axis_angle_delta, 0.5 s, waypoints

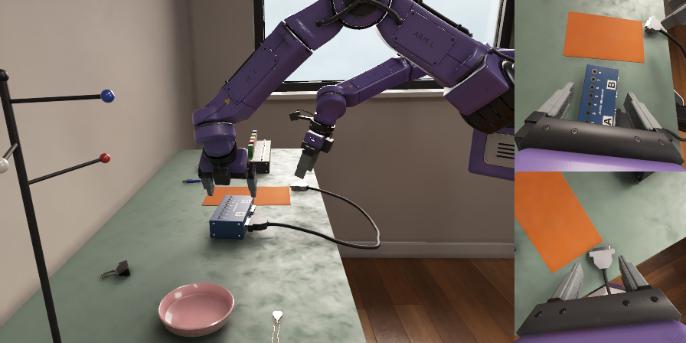R 559 179 64, 32 13 -94, 39 -92 0, 65. L 524 474 88, 36 -45 -82, -78 -62 0, 92. Camera -155 999 392, 71 -64 -29, -67 -74 -2

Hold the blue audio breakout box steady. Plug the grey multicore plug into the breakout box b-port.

right position: 0.2 -0.2 -2.1; rotation: 0.18 -0.37 -0.91 1.4; gripper: 5.9
left position: -0.2 0.0 -2.1; rotation: 0.02 0.03 1.00 0.6
